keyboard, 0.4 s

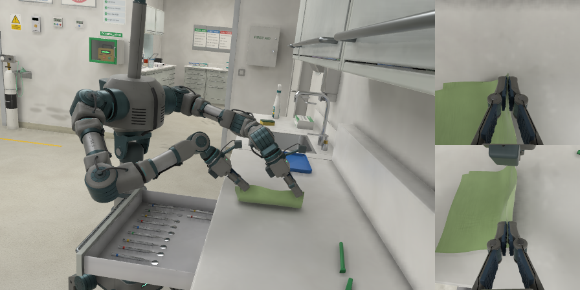R 133 447 1117, 78 62 0, 0 0 -100, 2. L 311 445 1097, 63 76 -11, -18 0 -98, 2. Base. Camera 609, 2 27 96, 100 -9 0

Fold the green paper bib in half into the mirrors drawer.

R> a2 f33 s36 j1 L> a2 f33 s37 z2
